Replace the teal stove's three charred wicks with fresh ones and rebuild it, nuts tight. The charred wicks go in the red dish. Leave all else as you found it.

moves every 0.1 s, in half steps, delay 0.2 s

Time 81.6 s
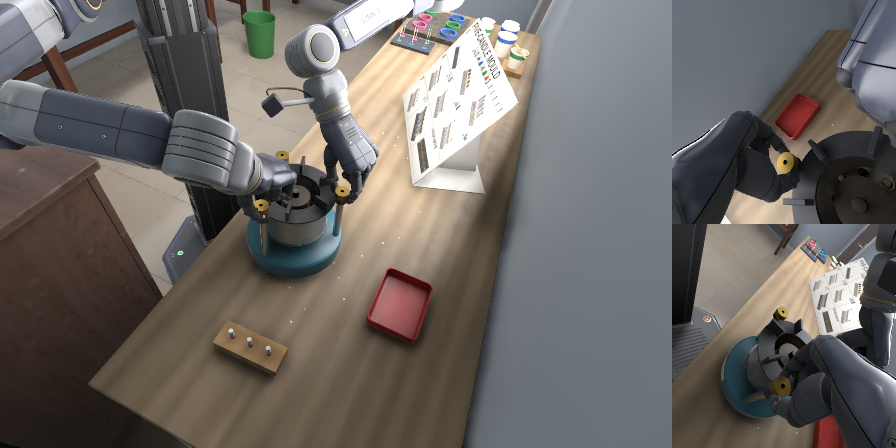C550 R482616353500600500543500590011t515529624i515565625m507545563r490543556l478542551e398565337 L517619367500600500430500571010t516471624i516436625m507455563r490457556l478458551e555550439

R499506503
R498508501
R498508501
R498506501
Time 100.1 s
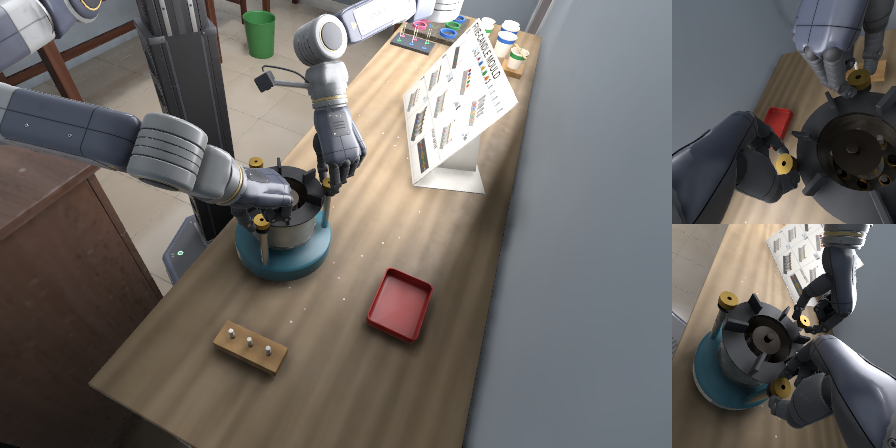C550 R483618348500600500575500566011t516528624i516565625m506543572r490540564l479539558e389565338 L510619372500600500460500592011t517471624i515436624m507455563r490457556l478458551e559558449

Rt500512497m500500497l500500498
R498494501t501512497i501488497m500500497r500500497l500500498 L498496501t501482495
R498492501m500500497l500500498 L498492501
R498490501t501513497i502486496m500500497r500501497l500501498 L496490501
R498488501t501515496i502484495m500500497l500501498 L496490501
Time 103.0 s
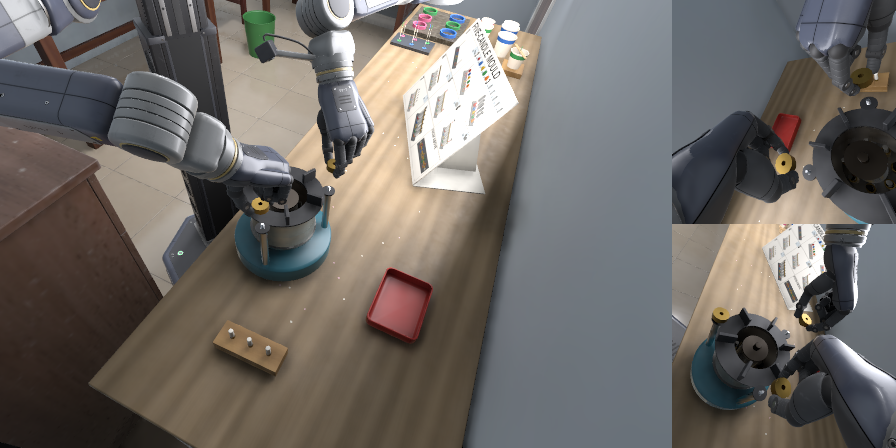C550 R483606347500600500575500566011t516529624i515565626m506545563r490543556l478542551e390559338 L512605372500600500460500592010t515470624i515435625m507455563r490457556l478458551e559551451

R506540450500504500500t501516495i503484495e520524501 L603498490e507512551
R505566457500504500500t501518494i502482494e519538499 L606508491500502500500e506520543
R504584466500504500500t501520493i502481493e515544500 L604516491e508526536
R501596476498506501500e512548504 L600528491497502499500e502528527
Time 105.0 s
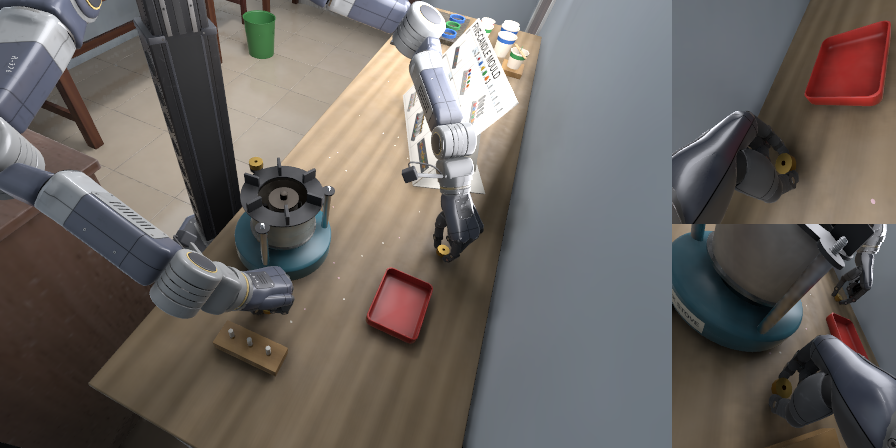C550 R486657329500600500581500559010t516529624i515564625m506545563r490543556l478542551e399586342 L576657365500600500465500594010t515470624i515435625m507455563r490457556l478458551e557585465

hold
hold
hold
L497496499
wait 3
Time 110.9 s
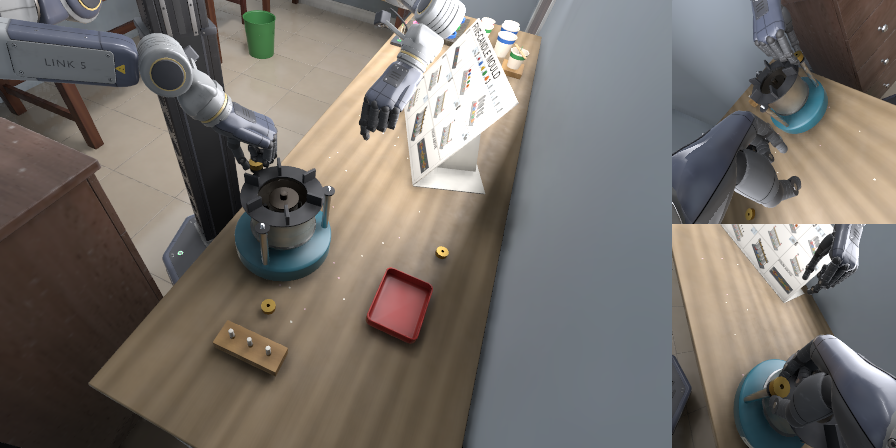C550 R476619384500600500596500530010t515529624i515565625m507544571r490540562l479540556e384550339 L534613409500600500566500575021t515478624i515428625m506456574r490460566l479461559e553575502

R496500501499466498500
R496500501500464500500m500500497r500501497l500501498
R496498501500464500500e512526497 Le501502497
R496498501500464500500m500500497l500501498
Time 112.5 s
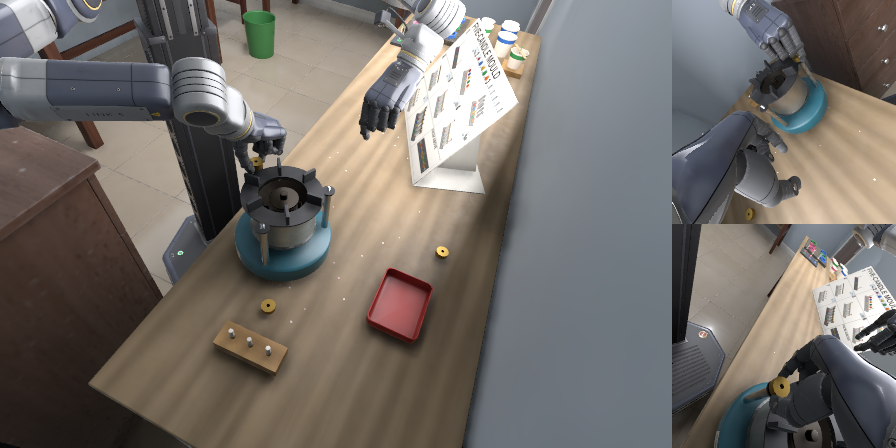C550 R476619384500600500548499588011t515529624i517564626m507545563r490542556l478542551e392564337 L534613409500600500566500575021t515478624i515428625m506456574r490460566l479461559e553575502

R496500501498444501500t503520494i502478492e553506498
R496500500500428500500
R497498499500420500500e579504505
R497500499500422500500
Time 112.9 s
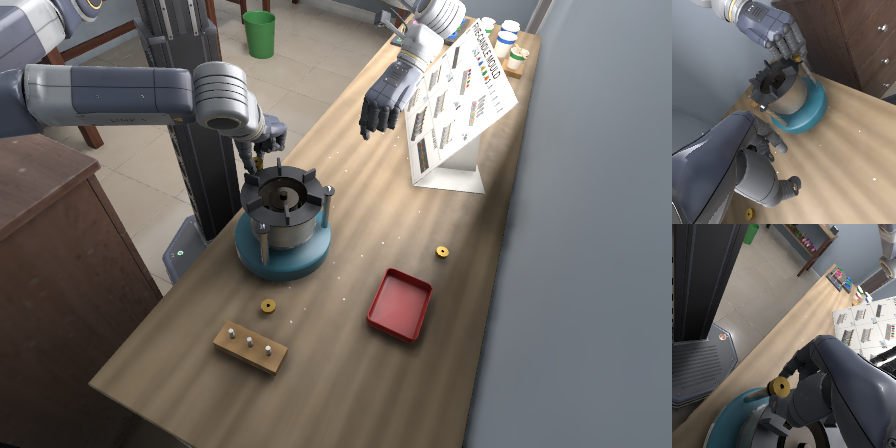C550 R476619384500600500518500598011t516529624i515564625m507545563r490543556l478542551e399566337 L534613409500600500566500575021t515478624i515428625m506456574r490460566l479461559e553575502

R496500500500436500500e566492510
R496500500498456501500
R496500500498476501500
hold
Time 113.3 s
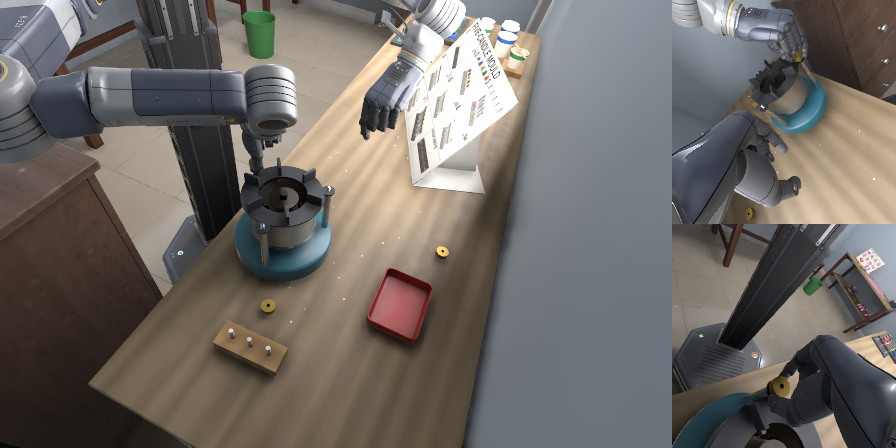C550 R476619384500600501466499594010t517529624i515564625m507545563r490543556l478542551e414566339 L534613409500600500566500575021t515478624i515428625m506456574r490460566l479461559e553575502

hold
R496498500t500515496i503483495
R497498499500502500500t500505499i501494499
R497498499500516500500t500499500i500501500
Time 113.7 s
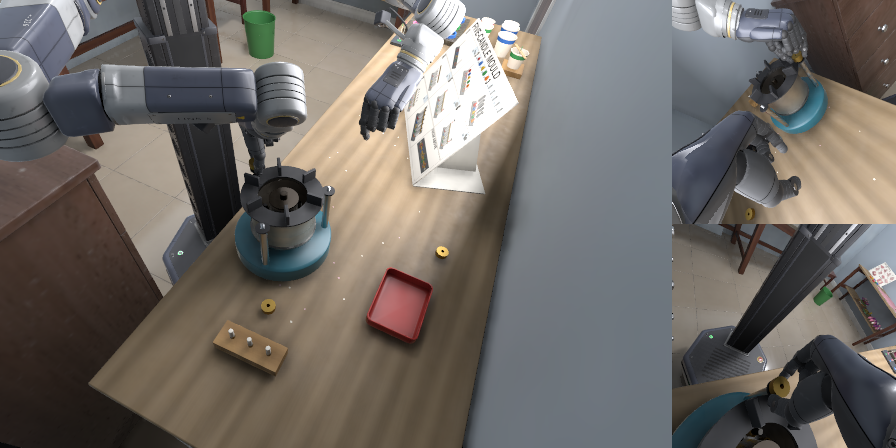C550 R476619384500600500460500592010t517529624i515564625m507545563r490543556l478542551e418565340 L534613409500600500566500575021t515478624i515428625m506456574r490460566l479461559e553575502

R496498500499534498500t500498500i500502500
R496498500499554498500t501497500i500502500e444502490
R496500501500570500500t501496500i500503500
R498500501500584500500t499496500i500504499m500499505r500498503l500498504e420500493
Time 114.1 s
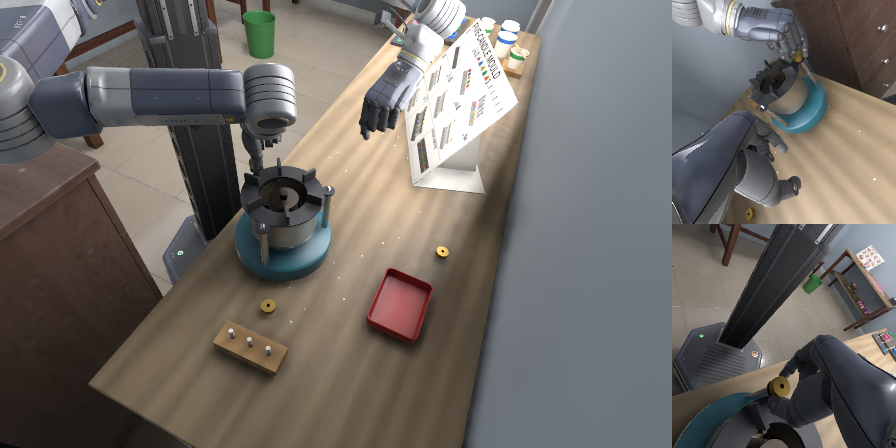C550 R476619384500600500477500597014t516527624i515568626m507545563r490543556l478542551e414566339 L534613409500600500566500575021t515478624i515428625m506456574r490460566l479461559e553575502

R498498501499596498500i500502499m500498507r500497504l500499503e409490497
R498498501499602498500m500498507r500498506l501498505e408476502
R496498501502600499500m499500506l501500503e420458505
R496498501502588499500t499500500m500500502l500500503
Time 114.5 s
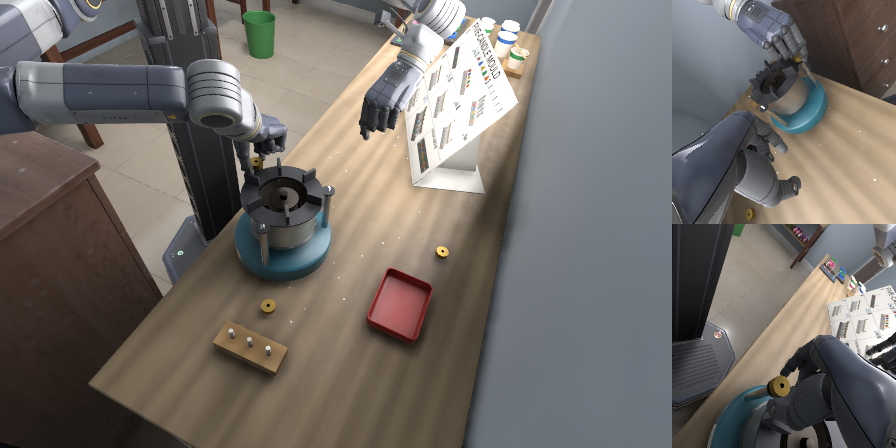C550 R476619384500600499542501591019t516523624i515571625m507543569r490540559l478541554e397565337 L534613409500600500566500575021t515478624i515428625m506456574r490460566l479461559e553575502

R499498503501574497500m500500502r500500502l500500502
R501498502500568500500m500501502r500500502
R499500503500564500500r500500502l500500501
R497500503500560500500r500500502l500500501e507474502
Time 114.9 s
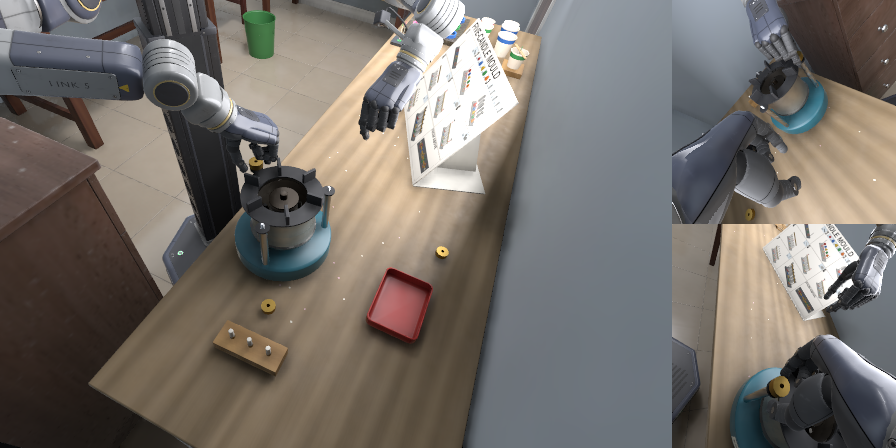C550 R476619384500600499587500549019t515523624i515571625m507543573r490540564l478540557e385554339 L534613409500600500566500575021t515478624i515428625m506456574r490460566l479461559e553575502

R497498503502562499500
R498498501502568499500
R500500500500574500500
R502498499497586499500l501499501
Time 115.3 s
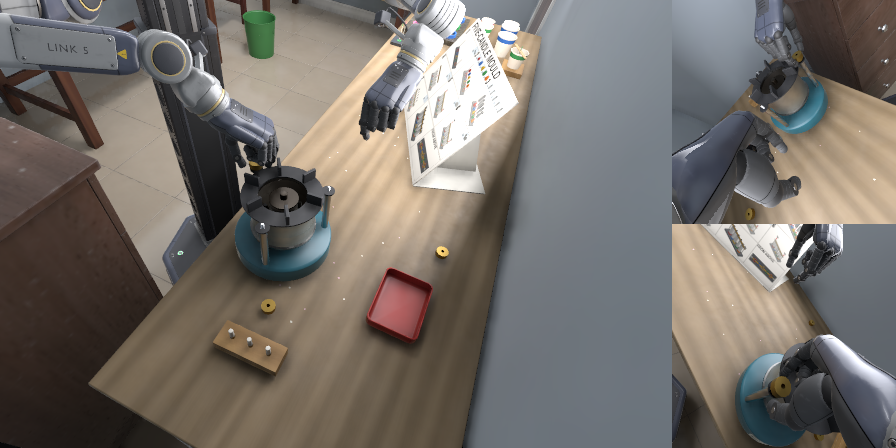C550 R475619384499600500600501504020t515523624i515571625m506544574r490540566l478540559e386548339 L534613409500600500566500575021t515478624i515428625m506456574r490460566l479461559e553575502

R502498499497592499500e611534493
R501498502500586500500
R500500500500574500500e607524516
R498500501498558501500
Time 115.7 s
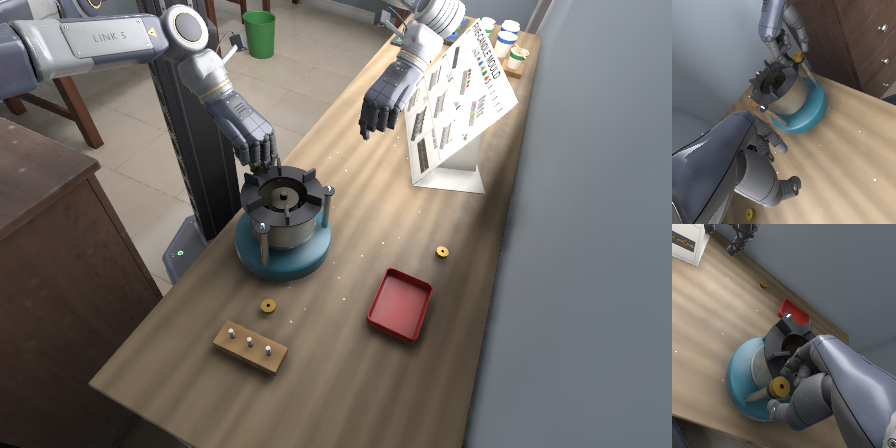C550 R476619384500600500583500444020t515523624i515571625m506544574r490540566l479539560e402556337 L534613409500600500566500575021t515478624i515428625m506456574r490460566l479461559e553575502

R496500501498540501500
R496500501499520503500
R496500500501506502500
hold
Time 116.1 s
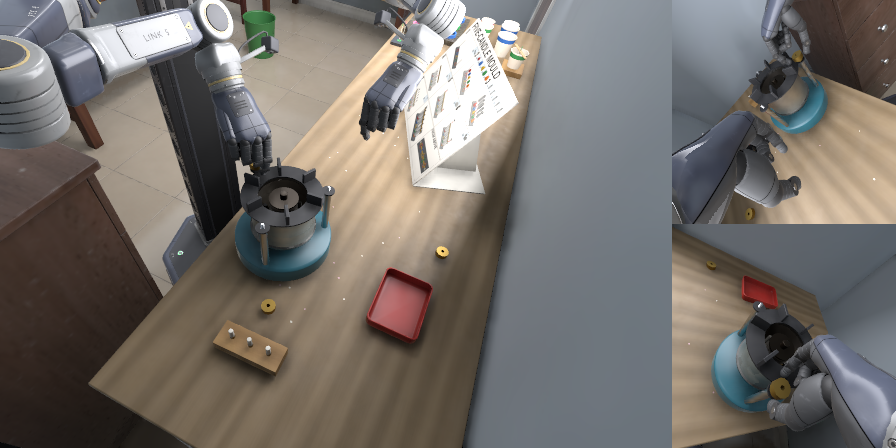C550 R476619384500600500556500417020t515523624i515571625m506544574r490540566l479539560e420561340 L534613409500600500566500575021t515478624i515428625m506456574r490460566l479461559e553575502

hold
hold
hold
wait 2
Rt500505500i500496500
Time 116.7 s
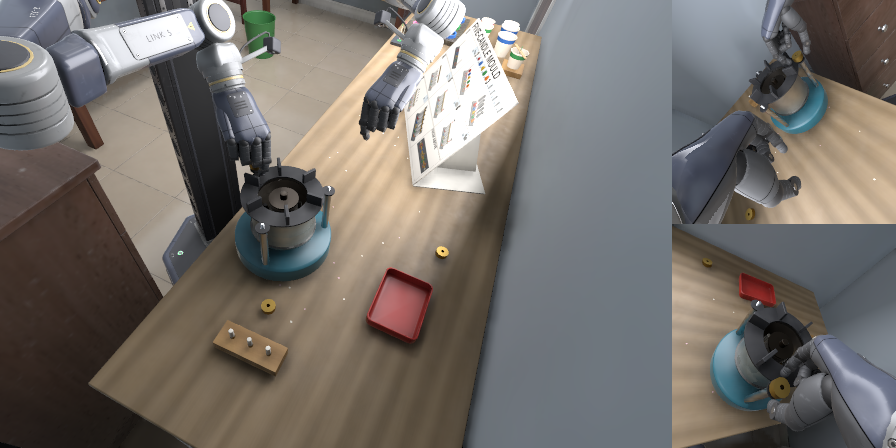C550 R476619384500600500555500417020t515523624i515571625m506544574r490540566l479539560e421561340 L534613409500600500566500575021t515478624i515428625m506456574r490460566l479461559e553575502

hold
Rt500505500i500496500
Rt500504500i500496500
Rt500499500i500496500
Rt500502500i500499500
Rt501511497i502492497m500500498r500500498l500500499
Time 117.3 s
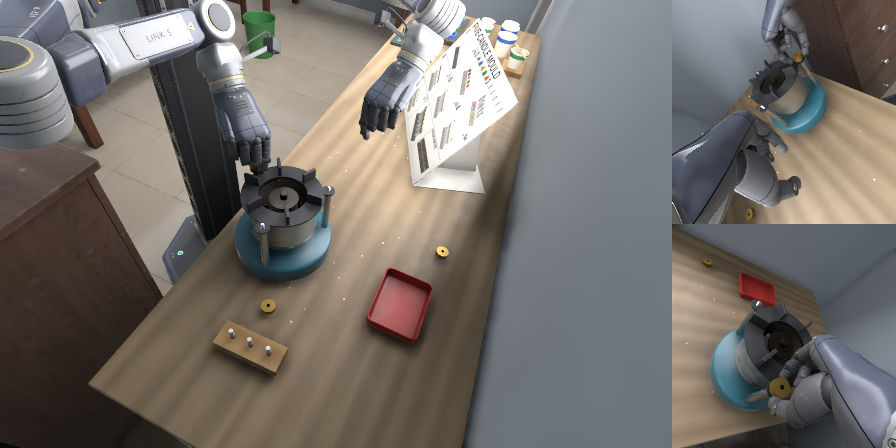C550 R476619384500600500555500417013t515527625i515566625m506544574r490540566l479539560e421561340 L534613409500600500566500575021t515478624i515428625m506456574r490460566l479461559e553575502

Rt502519494i503484495m500500497r500500497l500500497
R496500501500496500500t502522493i503481494m500500497r500500497l501500497
R498500501499482498500m500500497r500500497l501501497e475486491
R498500501499462498500m500500497r500500497
R497500499500444500500m500500497r500500497l500500498
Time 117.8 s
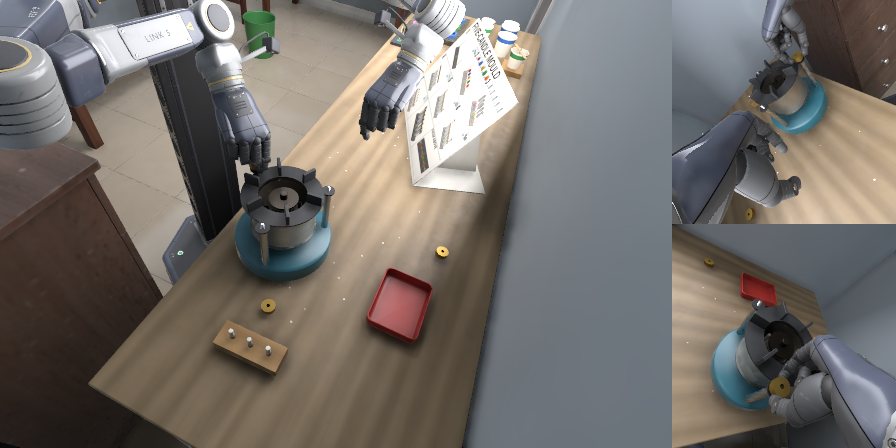C550 R476619384500600500558500418010t515529624i516565625m506544571r490540563l479539557e420561340 L534613409500600500566500575021t515478624i515428625m506456574r490460566l479461559e553575502

R497500499500430500500m500500497r500500497l500500498e398476486
R498500501500422500500
R498500501500420500500m500500497r500501497l500501498
R496500501502424499500e416464509
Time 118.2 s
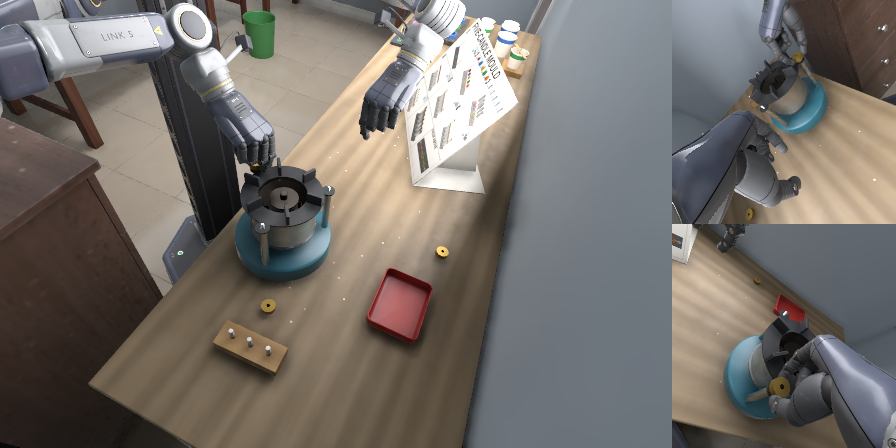C550 R476619384500600499587500452010t515529624i516565625m507544567r490540559l479540554e405557337 L534613409500600500567500575021t515478624i515428625m506456574r490460566l479461559e553575502

R496500501502432499500m500500497l500501498
R496500501502438499500
R498500501500440500500i502481493m500501498r500501499l500501499
R497500499500440500500
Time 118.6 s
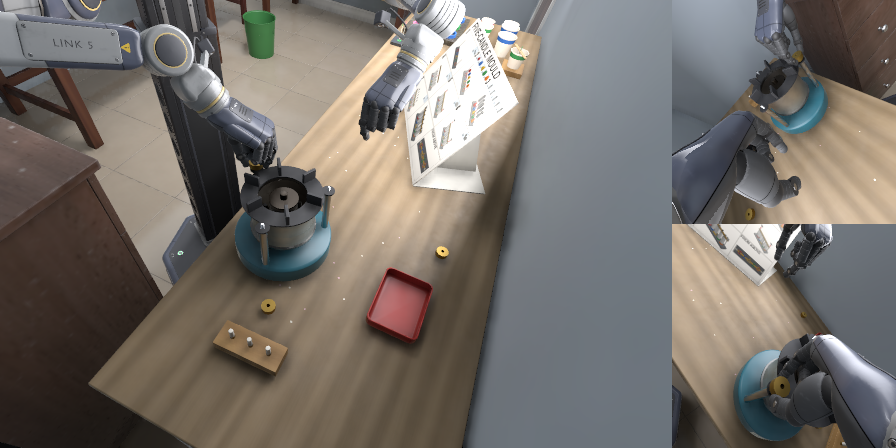C550 R475619384500600499600500504010t515530624i516565625m507544564r490541557l478541552e388549339 L534613409500600500566500575021t515478624i515428625m506456574r490460566l479461559e553575502

R497500499500438500500
R497500499500432500500r499502499e498578490
R497500499500424500500
R498500501500414500500
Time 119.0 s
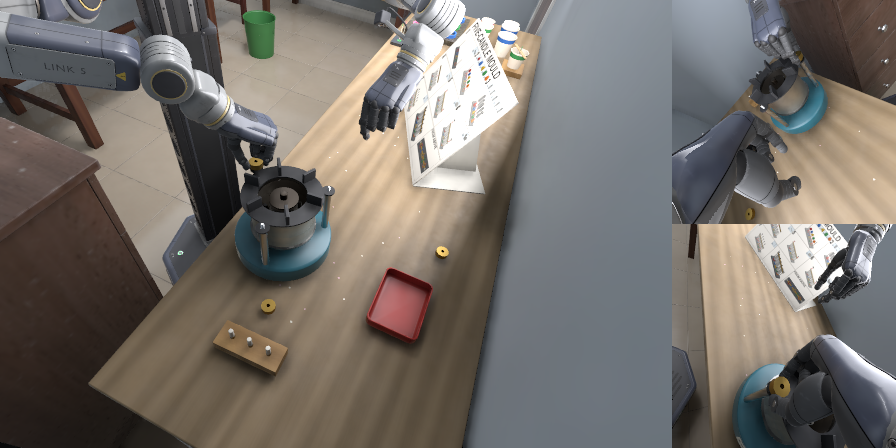C550 R476619384500600499588501548010t516530624i515565625m507545562r490542556l478542551e385547339 L534613409500600500566500575021t515478624i515428625m506456574r490460566l479461559e553575502

R498500501500406500500e564548492
R498500501500400500500
R498500501500398500500e594518499
R496500501498406501500
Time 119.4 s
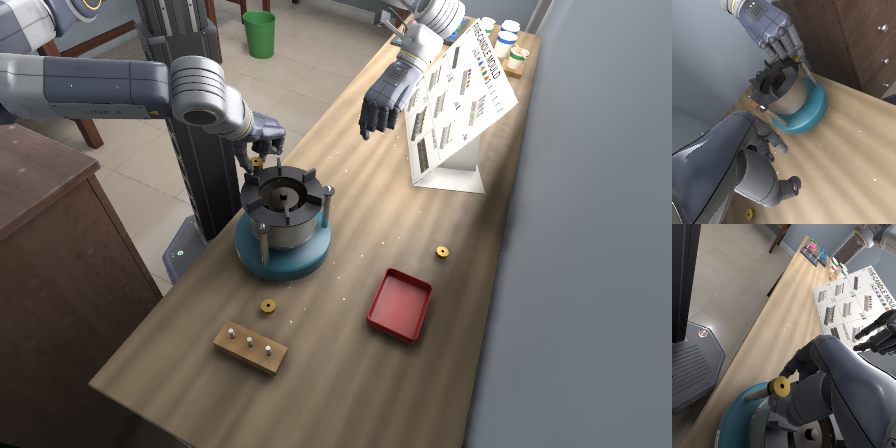C550 R476619384501600500540500592010t517530624i515565625m507545562r490543556l478542551e392563337 L534613409500600500566500575021t515478624i515428625m506456574r490460566l479461559e553575502

R496500501498418501500
R496500501499436503500e566498510
R496500501499454503500
R496500501498474501500
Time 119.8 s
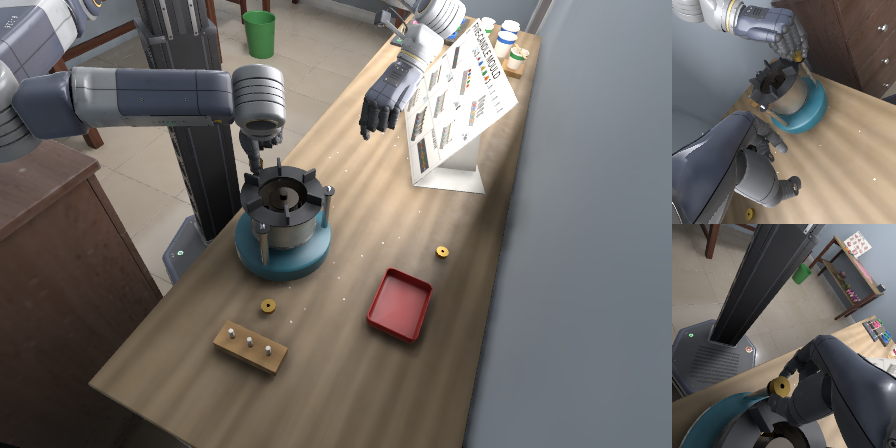C550 R476619384501600501476500597010t516530624i515565625m507545562r490543556l478542551e411566338 L534613409500600500566500575021t515478624i515428625m506456574r490460566l479461559e553575502

hold
R496500500t499519493
R496500500500500500500
hold
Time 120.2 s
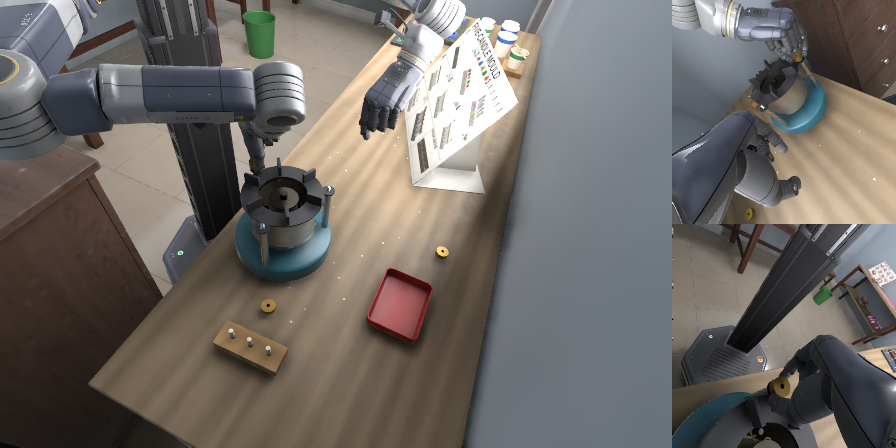C550 R476619384500600500461500592010t516530624i515565625m507545562r490543556l478542551e417565339 L534613409500600500566500575021t515478624i515428625m506456574r490460566l479461559e553575502

R498500501t501516495i503484495
Rt501506499i501494499
Rt501499500i500501500
R498500501500514500500t501498500i500502500
R498500501500530500500t500497500i500503500e469498493
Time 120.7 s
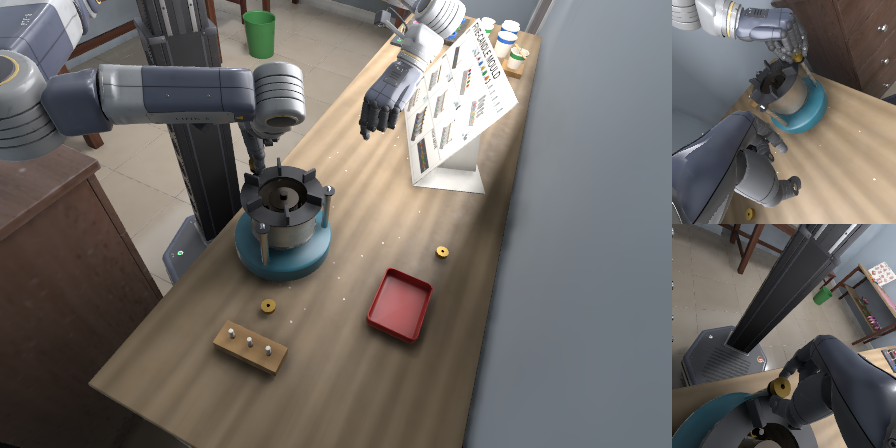C550 R476619384500600500460500592012t515529624i515566625m507545562r490543556l478542551e417565339 L534613409500600500566500575021t515478624i515428625m506456574r490460566l479461559e553575502

R496500501499550498500t500497500i500503500
R496500501499568498500e436502491
R496498500500584500500t500497500m500499505r500498504l501498503
R496498500500596500500m500498507r500499504l500499503e406490496
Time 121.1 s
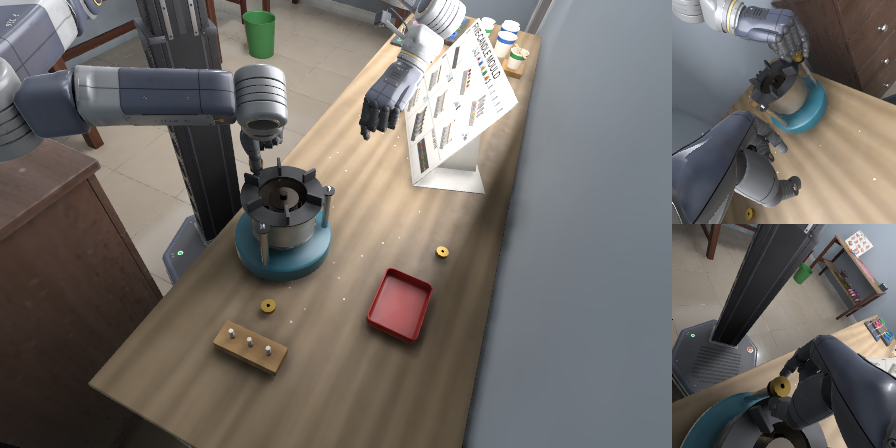C550 R476619384500600500488500599017t515525624i515569625m507545562r490543556l478542551e411565338 L534613409500600500566500575021t515478624i515428625m506456574r490460566l479461559e553575502

R496498501501602497500m500498508r500498507l501498505
R498498501501600497500i500501500m500500506r500500504l500499503e419458506
R498498501502588499500m500500502r500500503
R499500503500576500500m500500502r500500502l500500502e471430507
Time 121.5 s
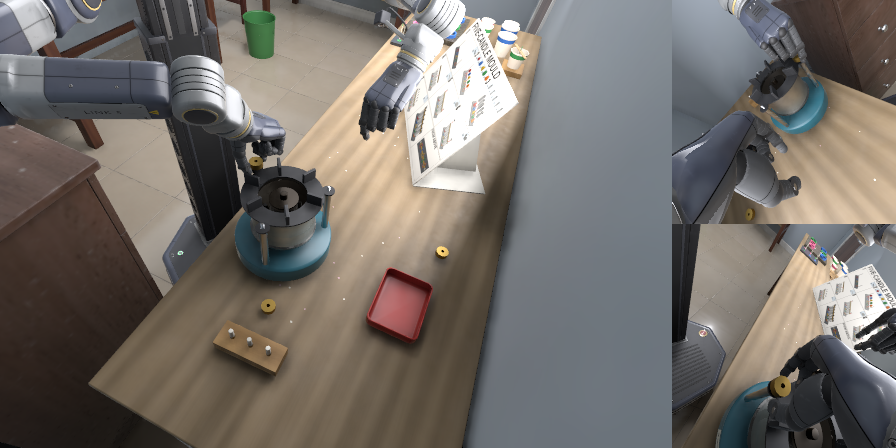C550 R475619384500600500557500582018t515523624i515570625m507543570r490541562l478540556e392563337 L534613409500600500566500575021t515478624i515428625m506456574r490460566l479461559e553575502

R501500502500568500500m500500502r500500502e495408510
R499498503500562500500r500500502l501500502e508426510
R497498503502558499500e506478504
R497500503502560499500r500499501l501500501
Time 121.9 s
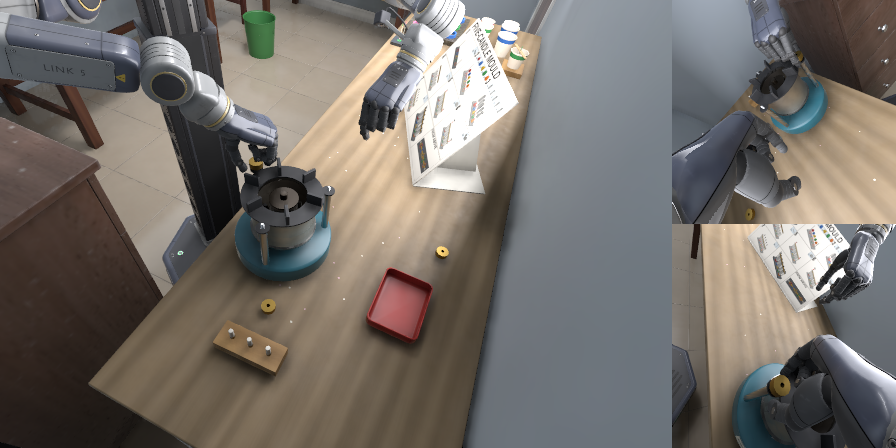C550 R475619384500600499592501539019t515523624i515571625m507543573r490541564l478539558e385547339 L534613409500600500567500575021t515478624i515428625m506456574r490460566l479461559e553575502

R498500501500566500500
R500498500500572500500l500500501
R502498499499584498500
R502498499499592498500e605540493
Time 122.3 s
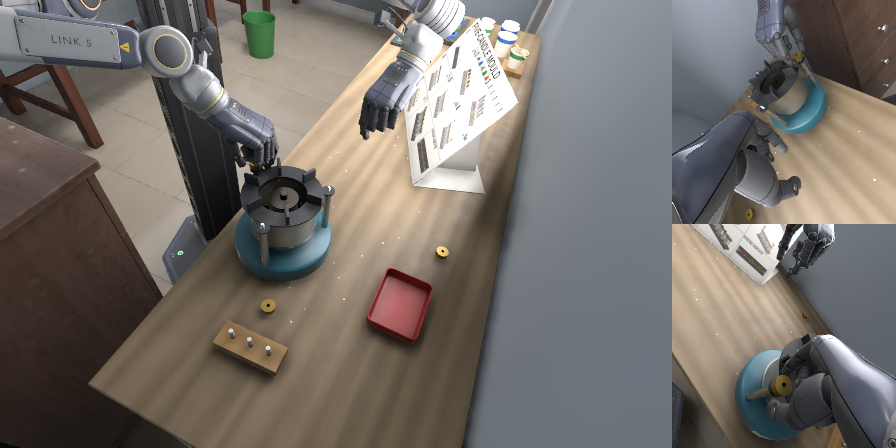C550 R475619384499600500600501493019t515523624i515571625m507543574r490540566l479539559e388546339 L534613409500600500566500575021t515478624i515428625m506456574r490460566l479461559e553575502

R501498502500588500500
R501500502498578501500
R498500501498562501500e591522518
R496500501498544501500
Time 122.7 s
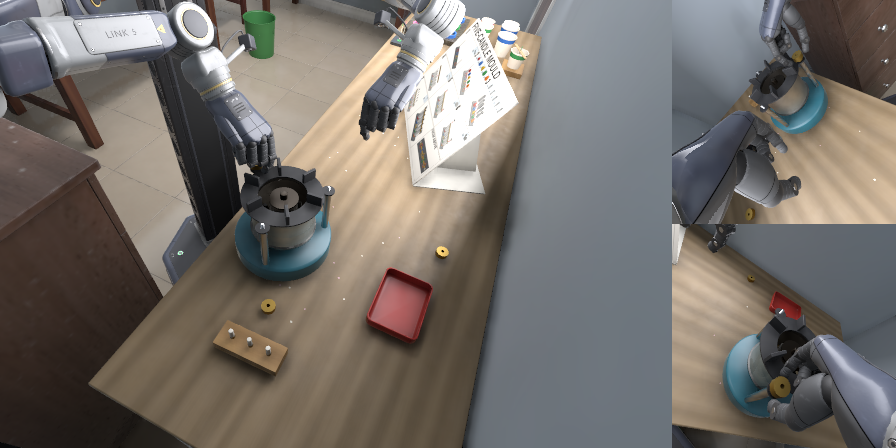C550 R476619384500600501576500434019t515523624i515571625m507543574r490540566l478539560e407555338 L534613409500600500566500575021t515478624i515428625m506456574r490460566l479461559e553575502

R496500500499522503500
hold
R498500501500502500500
hold
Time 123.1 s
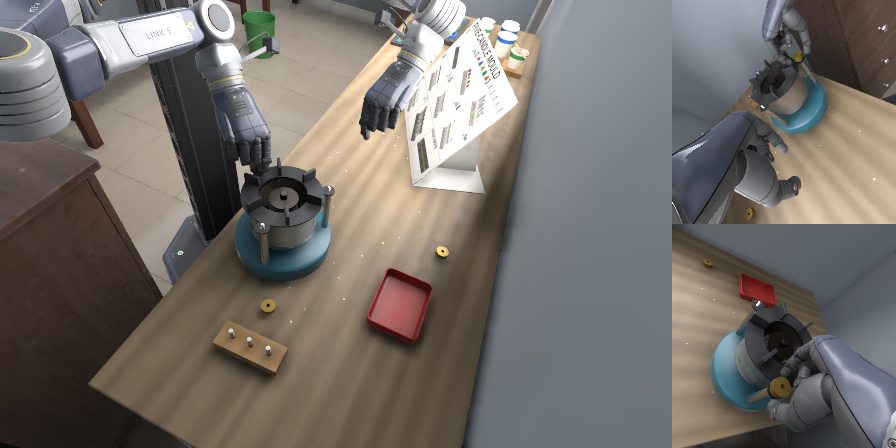C550 R476619384500600500555500417019t515523624i515571625m507543574r490540566l478539560e421559340 L534613409500600500566500575021t515478624i515428625m506456574r490460566l479461559e553575502

hold
Rt500503500i500497500
Rt500504500i500496500
R496498500
Rt500503500i500496500
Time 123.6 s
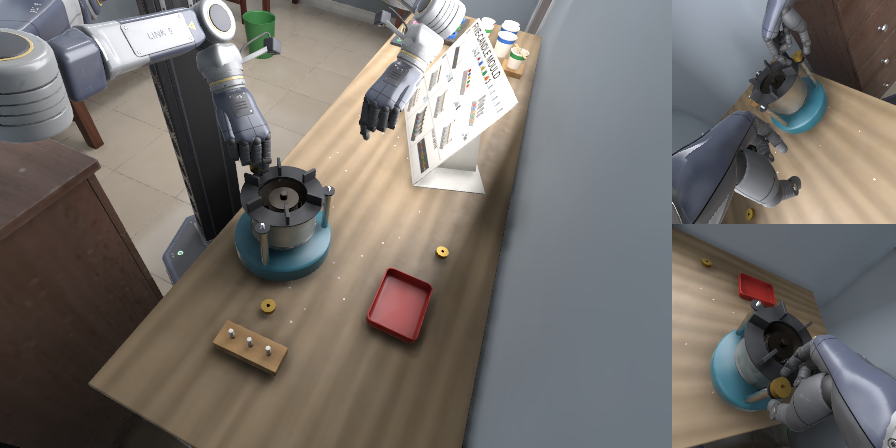C550 R476619384500600500555500416018t515524624i515570625m507543574r490540566l478539560e421559340 L534613409500600500566500575021t515478624i515428625m506456574r490460566l479461559e553575502

Rt500503500i500496500
Rt500499500i500496500
Rt501506499i501494499l501500499
Rt501515496i502487496m500500498r500500497l501500497
R498500501500496500500t502521493i503481493m500500497
R498500501500484500500m500500497r500500497l501500497
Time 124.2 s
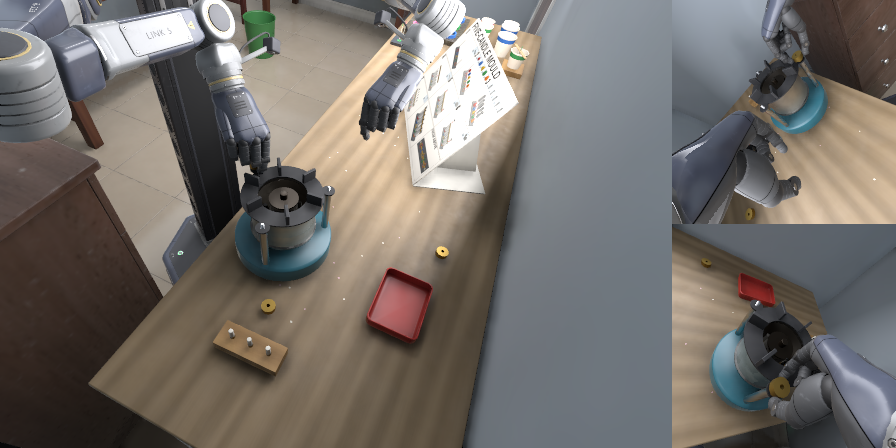C550 R476619384500600500555500416013t515527624i515566626m507543574r490540566l479539559e421559340 L534613409500600500566500575021t515478624i515428625m506456574r490460566l479461559e553575502

R498498501500468500500t502521493i503480493m500500497r500500497l501500498e460482490
R498498501500448500500t502521494m500500497l500500498
R496500501500430500500m500500497r500500497l500500498
R496498501502422499500e385476491
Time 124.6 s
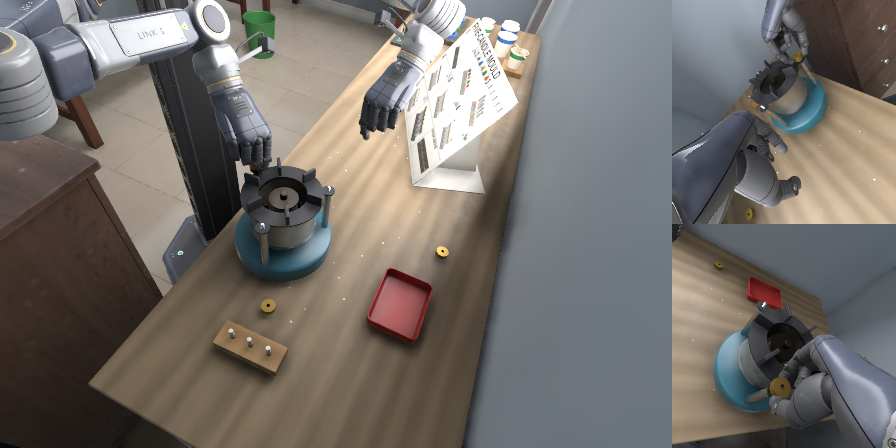C550 R476619384500600500565500424010t515529624i515564625m507543570r490540562l479539556e417557339 L534613409500600500567500575021t515478624i515428625m506456574r490460566l479461559e553575502

R496498501502420499500m500500497r500501497l500501498
R496500501500424500500e417464509
R496500501500432500500
R496500501502436499500m500501498r500501499l500501498
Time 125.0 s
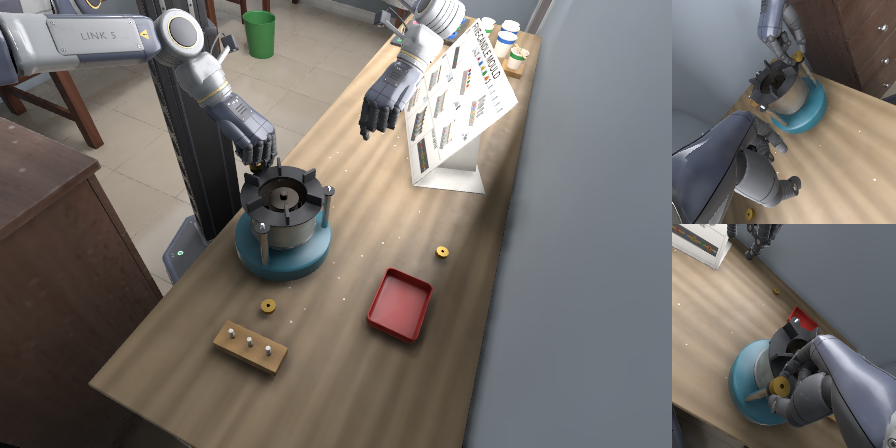C550 R476619384499600500595501470010t516529624i515565625m507543567r490540559l479540553e395552337 L534613409500600500566500575021t515478624i515428625m506456574r490460566l479461559e553575502

R496500501502438499500
R498500501502442499500
R498500501500444500500t500519494m500501499r500501499l500501500e487530494
R498500501500436500500e489580487
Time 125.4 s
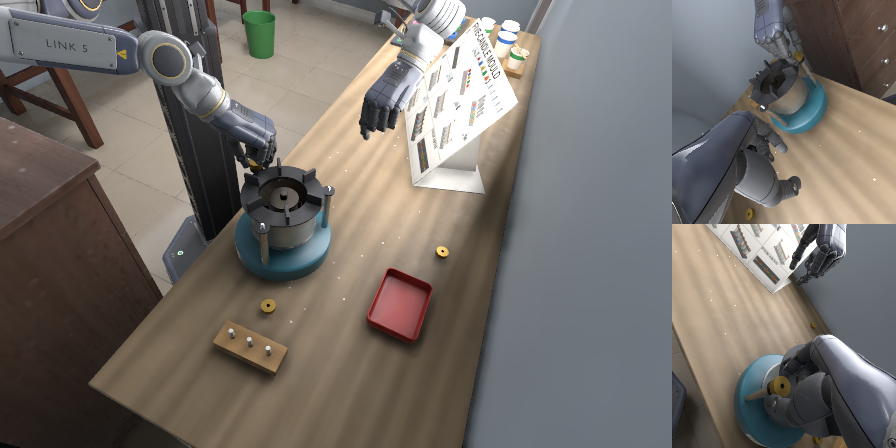C550 R476619384500600499598500519010t516530624i515565625m507544564r490541557l478541551e386543340 L534613409500600500566500575021t515478624i515428625m506456574r490460566l479461559e553575502

R498500501500426500500
R496500501500416500500
R496500501500408500500e557558493
R496500501500402500500
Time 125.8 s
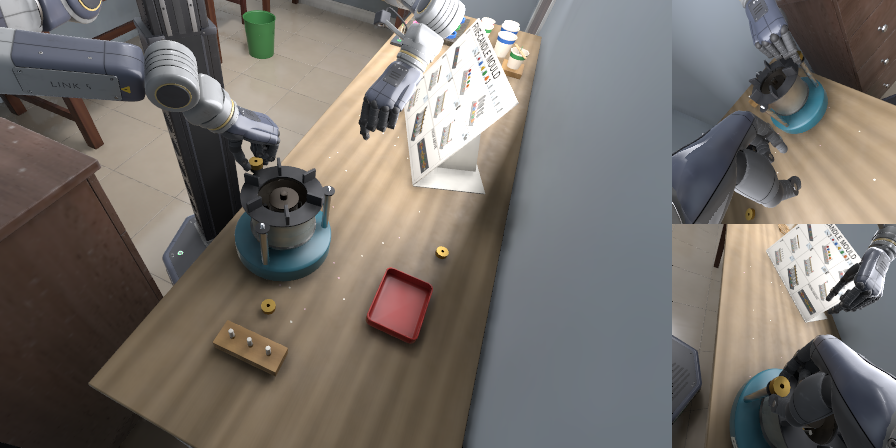C550 R476619384500600500578500562010t516530624i515565625m507545563r490542556l478542551e386556338 L534613409500600500566500575021t515478624i515428625m506456574r490460566l479461559e553575502

R496500501500398500500e592520498
R496500501500404500500
R496500501500414500500e585498508
R496500501498432501500
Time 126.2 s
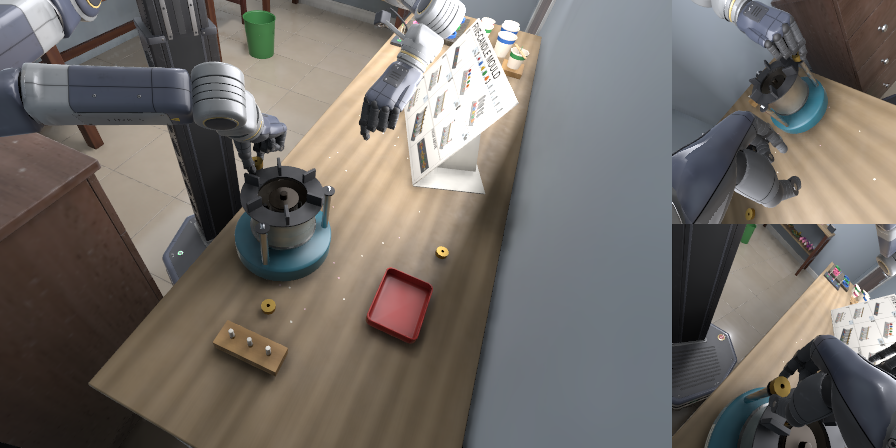C550 R476619384500600501518499598010t516529624i515565625m507545563r490542556l478542551e401565337 L534613409500600500566500575021t515478624i515428625m506456574r490460566l479461559e553575502

R496500501497450499500e550480508
R496500500499470498500
R496500500500488500500
hold
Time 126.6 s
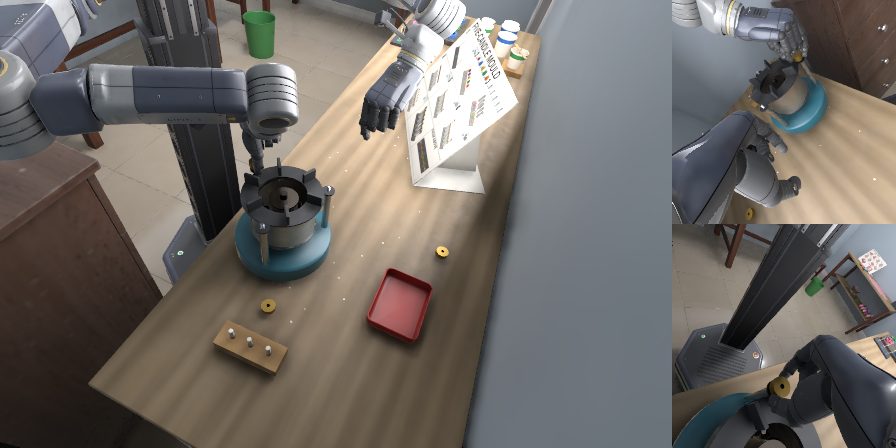C550 R476619384500600500465500594011t516529624i515565625m507545563r490542556l478542551e416563339 L534613409500600500566500575021t515478624i515428625m506456574r490460566l479461559e553575502

Rt499520494r499501499
Rt499519494
Rt500509498i502490498
Rt501500500i500501500r501499500
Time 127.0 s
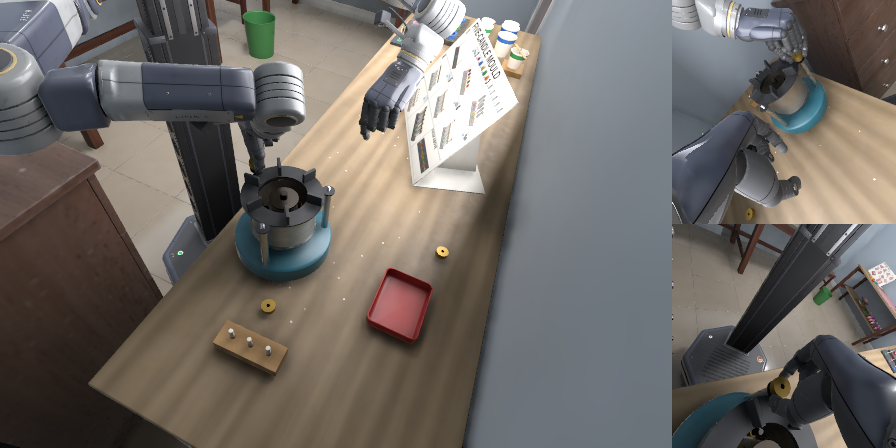C550 R476619384500600500460500592010t515529624i515565625m507545563r490542556l478542551e417563339 L534613409500600500566500575021t515478624i515428625m506456574r490460566l479461559e553575502

R498498501500508500500t501499500i500502500
R498498501500524500500t501498500i500502500
R496500501500544500500t501497500i500503500e460500492
R496500501499562498500t501497500
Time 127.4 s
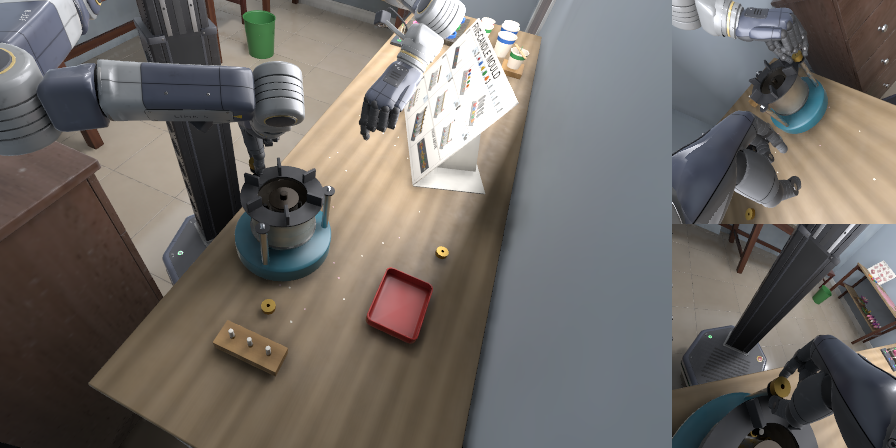C550 R476619384500600500463500593013t515528624i515567625m507545563r490542556l478542551e417563339 L534613409500600500566500575021t515478624i515428625m506456574r490460566l479461559e553575502

R496498501499580498500t500497500m500500501r500500501l500499501e419498491
R496498501500592500500m500499505r500498503l501498503e407488493
R497500499500600500500m500500506r500499506l501497504e411474498
R498500501500602500500m499500506r499499504l501499505
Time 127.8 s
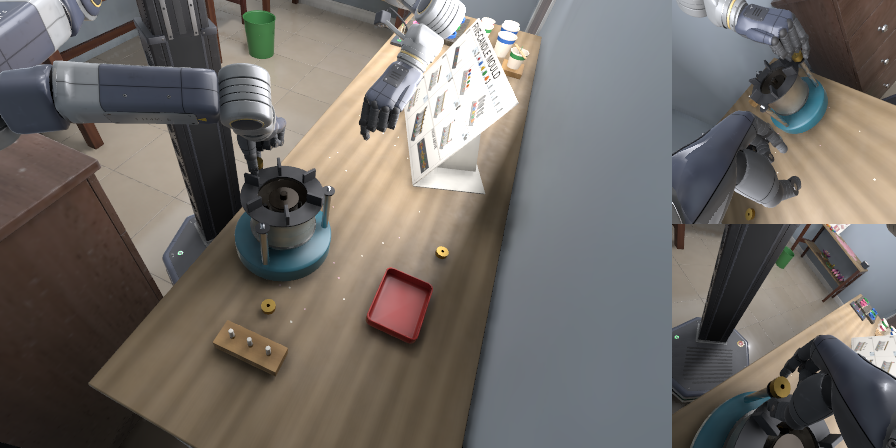C550 R476619384500600500507500600018t516524624i515570625m507545563r491542556l478542551e404563337 L534613409500600500567500575021t515478624i515428625m506456574r490460566l479461559e553575502

R499496503501594497500m499500506e437442510
R499498503501578497500m500500502r500500502l500500502
R498498501500568500500m500500502r500500502l500500502
R498500501500562500500m500500502r500500502e505430513
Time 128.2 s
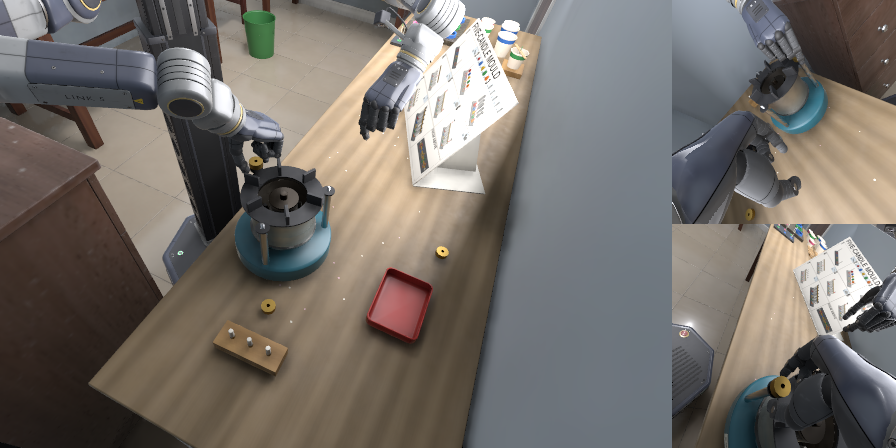C550 R475619384500600500573501569019t515523624i515570625m506544571r490540562l479540557e387554338 L534613409500600500566500575021t515478624i515428625m506456574r490460566l479461559e553575502

R499500503502558499500r500500502l500500502e504472505
R498500505502556499500r500500502e506504498
R498498501500560500500m500500501r500500502
R500498500500568500500
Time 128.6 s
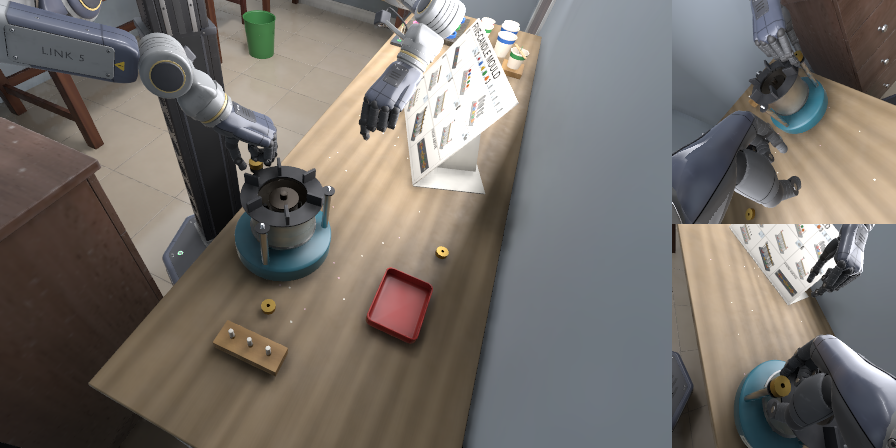C550 R475619384499600500596501528019t515523624i515570625m506544573r490540564l478540559e386541340 L534613409500600500567500575021t515478624i515428625m506456574r490460566l479461559e553575502

R500498500499578498500
R500498500497588499500
R500498500498592501500e616536495
R501500502500584500500
